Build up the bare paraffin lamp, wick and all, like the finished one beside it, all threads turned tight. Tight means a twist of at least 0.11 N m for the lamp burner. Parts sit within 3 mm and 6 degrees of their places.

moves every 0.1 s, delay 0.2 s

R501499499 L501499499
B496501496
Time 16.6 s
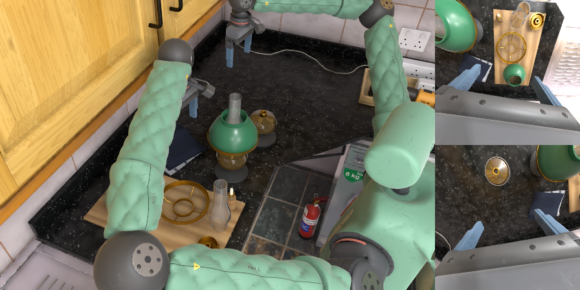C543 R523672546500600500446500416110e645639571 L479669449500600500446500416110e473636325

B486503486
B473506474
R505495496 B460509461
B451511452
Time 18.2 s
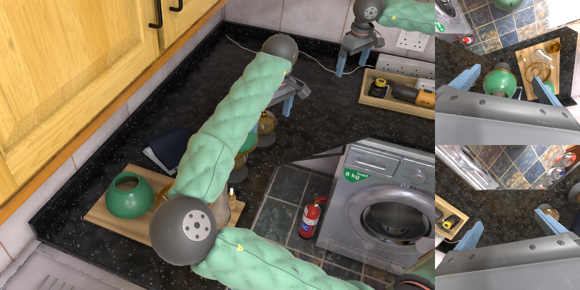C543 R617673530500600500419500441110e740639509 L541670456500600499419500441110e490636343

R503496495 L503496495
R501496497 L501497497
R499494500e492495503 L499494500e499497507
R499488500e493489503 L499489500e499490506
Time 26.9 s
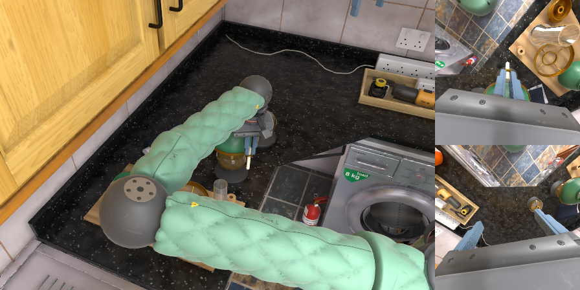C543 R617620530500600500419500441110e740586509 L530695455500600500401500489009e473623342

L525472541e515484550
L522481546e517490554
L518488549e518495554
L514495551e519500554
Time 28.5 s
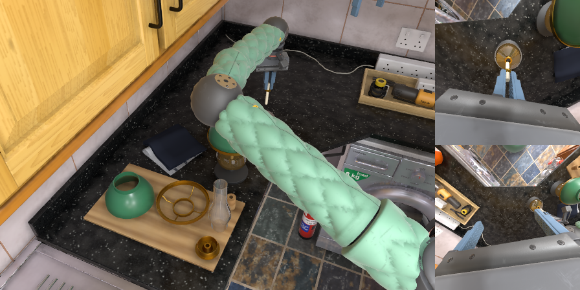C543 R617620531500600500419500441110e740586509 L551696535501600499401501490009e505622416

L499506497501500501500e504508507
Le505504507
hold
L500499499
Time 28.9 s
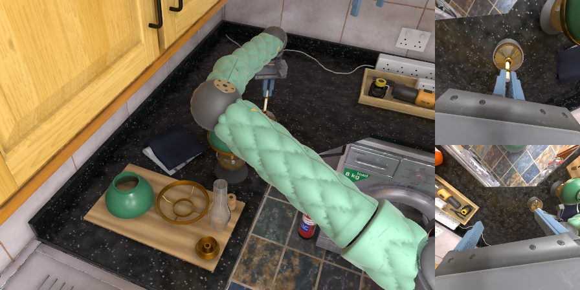C543 R617620530500600500419500441110e740586509 L550703535500600500401500490009e505626417

hold
hold
L499498497
hold
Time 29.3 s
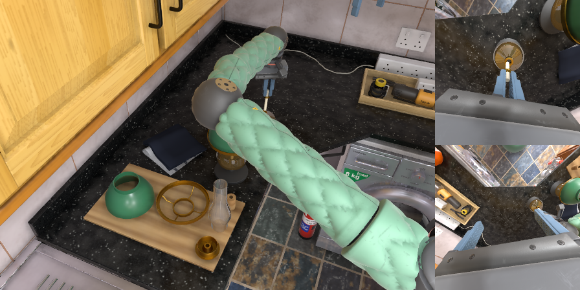C543 R617620530500600500419500441110e740586509 L550703535500600500401500490009e505626417

L500497497
hold
hold
L499501499
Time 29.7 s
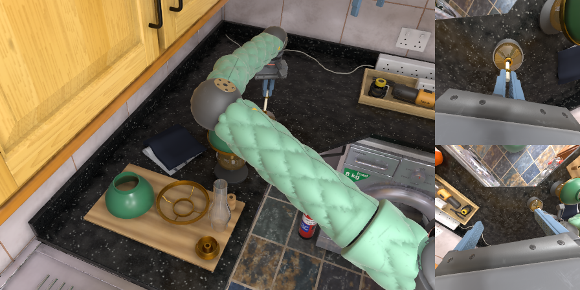C543 R617620530500600500419500441110e740586509 L550703535500600500401500490009e505625417

L497504498
L498509498
L499513498
L500518498
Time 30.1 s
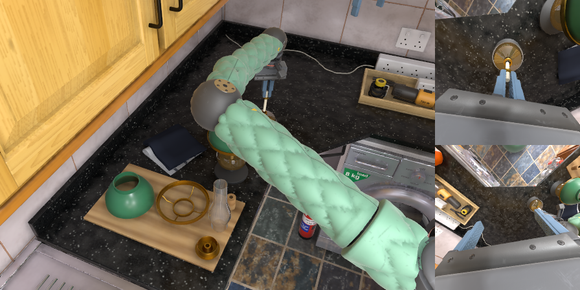C543 R617620530500600500419500441110e740586509 L550704535500600500401500490009e505626417

L500520498
L500521499e504516508
L500521499e505515509
L500517498
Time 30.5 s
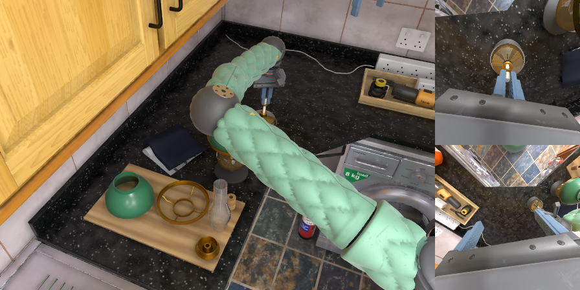C543 R617620530500600500419500441110e740586509 L550713535500600500401500490009e504630418

L500514498
L500507498
hold
hold
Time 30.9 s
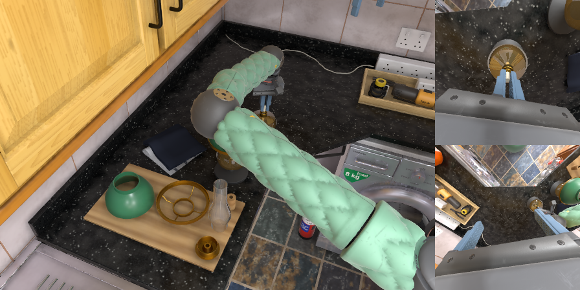C543 R617620530500600500419500441110e740586509 L550720535500600500401500490009e504634419

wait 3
L501498498
hold
hold
L500498498500500499519
hold
L500498498500500500500
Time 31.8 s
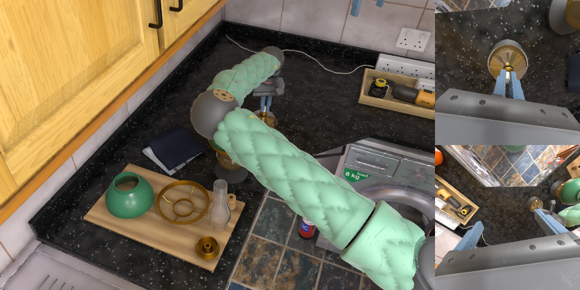C543 R617620530500600500419500441110e740586509 L550721535500600500401500490009e504634419

hold
L500498499
hold
hold
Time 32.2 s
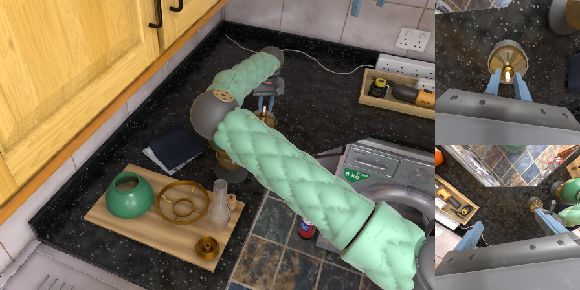C543 R617620530500600500419500441110e740586509 L550720535500600500401500490028e504634419

hold
L500486498
L500475498
L500472495500497500500
L500476490500493500540
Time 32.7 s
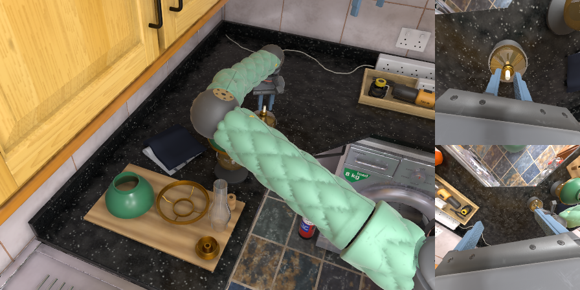C543 R617620530500600500419500441110e740586509 L550717535500600500401500490028e504634419

L500471479500489500540
L501466468500486500540e491480482
L500462461500484500537e488475474
L499463457500484500500e487478472
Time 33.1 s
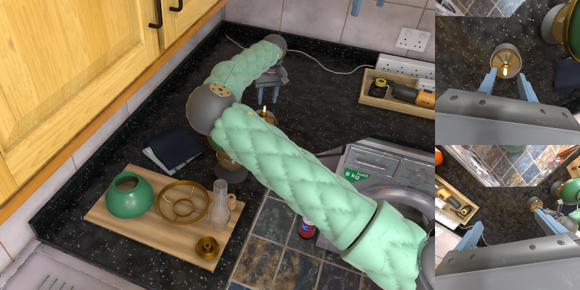C543 R617620530500600500419500441110e740586509 L550706529500600500403500478056e502627414

L497465455500484500500e486480469
L495468454500483499500e486482467
L493473454499483499500
L490477453499482500500
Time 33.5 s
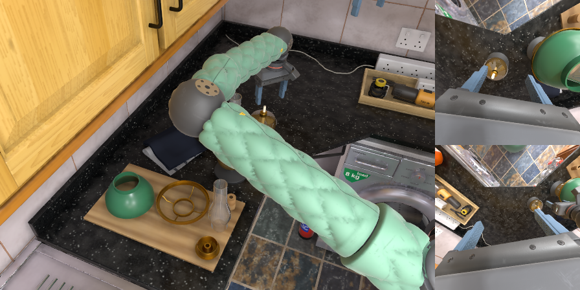C543 R617620530500600500419500441110e740586509 L549690511500600501411500455082e495614399

L487483455500481500500
L484489456500481500500e486494465
L481495458499481499500e487497466
L480498460499481499500e488500467
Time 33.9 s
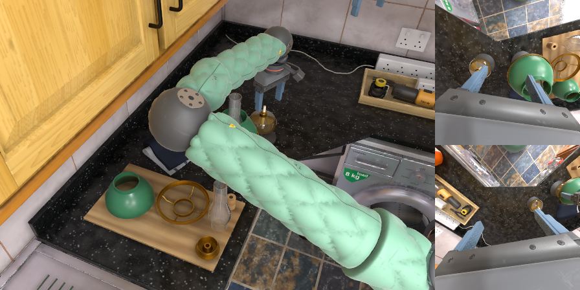C543 R617620530500600500419500441110e740586509 L544682492500600501426500432082e488607381

L478500460499481500500e487505465
L477499459500482500500e488504462
L475500456500482500500e489504459
L473498454500482500500
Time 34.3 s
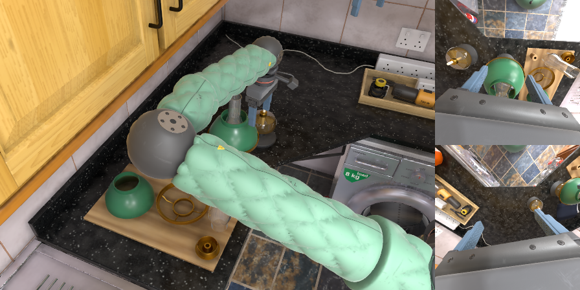C543 R617620530500600500419500441110e740586509 L535682475500600500448500414082e482606363

L473495452499482500500
L473492451499483500500e492509451
L475489451500485500500e495508450
L476487452500486500500e497510451
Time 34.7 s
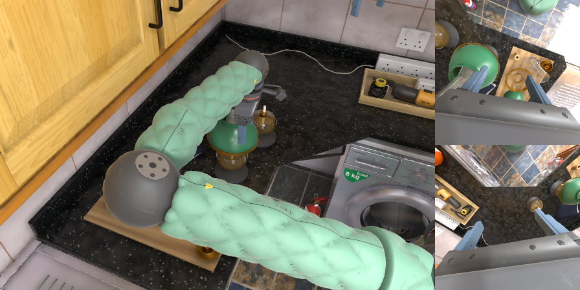C543 R617620530500600500419500441110e741586509 L525681458500600500470500405082e477608341

L477488452500487500500e498514450
L478492451499487500500e499517451
L478500451499487500500e500522452
L479508452499488500500e501527454
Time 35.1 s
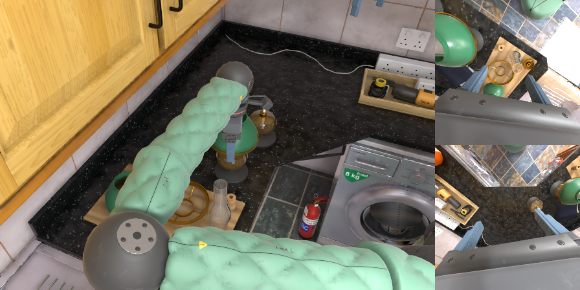C543 R617620530500600500419500441110e740586509 L513676434500600501494501400082e476612316

L481520456499489500500e502529459
L484531461500490500500e503530464
L489540470500492501500
L492546477499493501500
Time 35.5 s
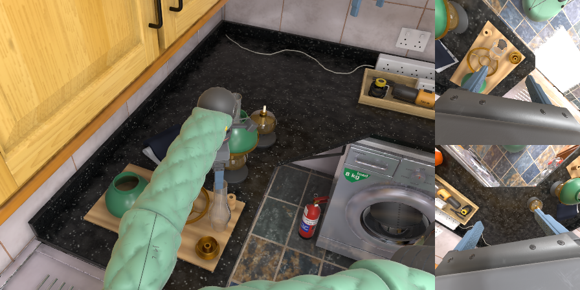C543 R617620530500600500419500441110e740586509 L503683415501600500512500401082e477624293

L495550483499494500500
L496551488500495500500e499517495
L498553491500496500500e498512500
L499551493500497500500e497509506
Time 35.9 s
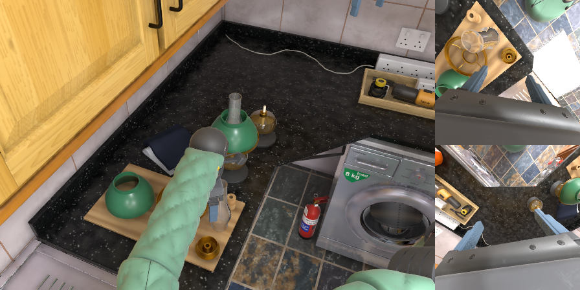C543 R616620530500600500419500441110e740586509 L499704405500600500522500402082e478637282

L500551495500497501500
L500548497
L501539499500499500500
L501528499e495512511
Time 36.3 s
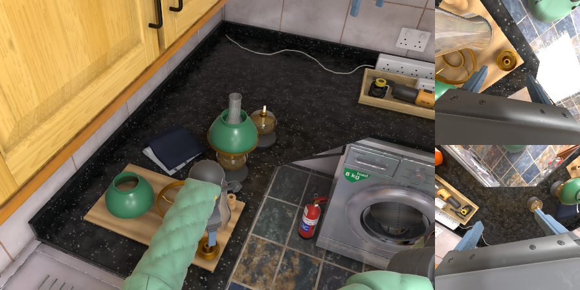C543 R616620530500600500419500441110e740587509 L498727403500600499527500404082e477643281

L502515499e496509507
hold
hold
hold
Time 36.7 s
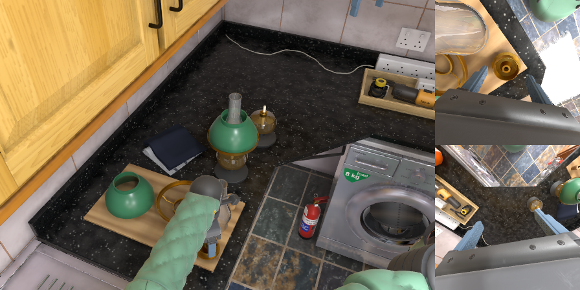C543 R616620530500600500419500441110e740587509 L498738403500600499527499404082e476647283

hold
hold
L501498501
L501498502
hold
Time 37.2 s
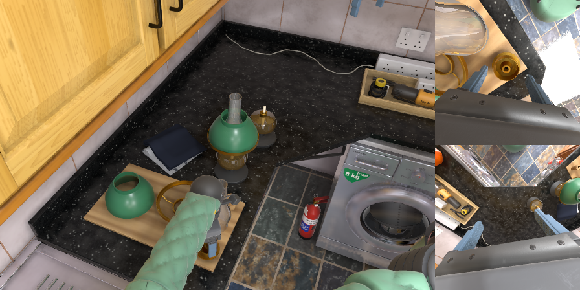C543 R616620530500600500419500441110e740586509 L498737403500600500527499404082e476647283

hold
hold
L502508500
L501517500e496511510
